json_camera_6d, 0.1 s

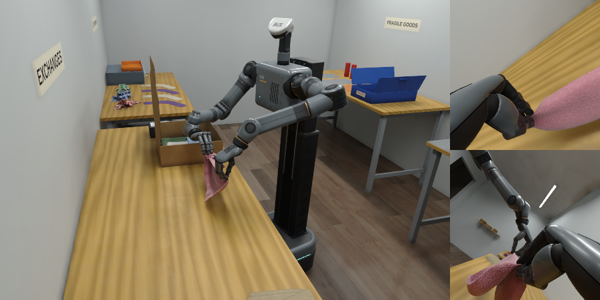R -71 8 1582, 32 85 -42, 25 -50 -83, 0, tips 16 34 123, 24 49 124, 6 49 125, -13 48 121. L -5 99 1382, -1 91 41, 93 -14 33, 0, tips 17 -34 123, 24 -50 125, 6 -49 125, -13 -48 121. Base. Camera 860, 1 -91 -41
{"right": {"position": [-0.071, 0.008, 1.582], "rotation": [0.916, -0.160, 0.369, 0.248, -0.498, -0.831], "gripper": 0.000, "thumb": [0.016, 0.034, 0.123], "index": [0.024, 0.049, 0.124], "middle": [0.006, 0.049, 0.125], "ring": [-0.013, 0.048, 0.121]}, "left": {"position": [-0.005, 0.099, 1.382], "rotation": [-0.355, -0.390, 0.850, 0.935, -0.141, 0.326], "gripper": 0.000, "thumb": [0.017, -0.034, 0.123], "index": [0.024, -0.050, 0.125], "middle": [0.006, -0.049, 0.125], "ring": [-0.013, -0.048, 0.121]}, "base": [0.000, 0.000, 0.000]}

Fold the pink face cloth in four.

{"right": {"position": [-0.088, 0.014, 1.554], "rotation": [0.923, -0.154, 0.354, 0.243, -0.480, -0.843], "gripper": 0.000, "thumb": [0.021, 0.066, 0.108], "index": [0.022, 0.028, 0.113], "middle": [0.006, 0.038, 0.119], "ring": [-0.013, 0.047, 0.121]}, "left": {"position": [-0.019, 0.103, 1.355], "rotation": [-0.355, -0.388, 0.851, 0.935, -0.138, 0.327], "gripper": 0.000, "thumb": [0.021, -0.066, 0.108], "index": [0.022, -0.028, 0.113], "middle": [0.006, -0.038, 0.118], "ring": [-0.013, -0.048, 0.121]}, "base": [0.000, 0.000, 0.000]}
